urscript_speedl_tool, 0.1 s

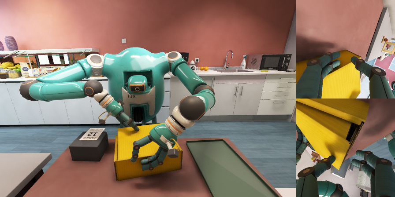R -70 297 511, 66 75 -4, -38 37 85, 44, tips 0 -34 144, 12 33 146, -12 22 144. L -34 321 342, -67 74 -6, -72 -67 -16, 26, tips 0 22 146, 12 -21 147, -12 -21 147. Base. Camera 1212, -1 31 95, 100 3 0

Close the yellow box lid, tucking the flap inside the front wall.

speedl(in_tool([0.039, 0.038, 0.057, -0.01, -0.01, 0.03]), a=5) # right
rq_move(161) # right
set_thumb([0.000, 0.000, 0.000]) # right
set_index([0.000, 0.000, 0.000]) # right
set_middle([0.000, 0.000, 0.000]) # right
speedl(in_tool([0.000, 0.000, 0.000, 0.00, 0.00, 0.00]), a=5) # left
rq_move(203) # left
set_thumb([0.000, 0.000, 0.000]) # left
set_index([0.000, 0.000, 0.000]) # left
set_middle([0.000, 0.000, 0.000]) # left
set_base([0.000, 0.000, 0.00])
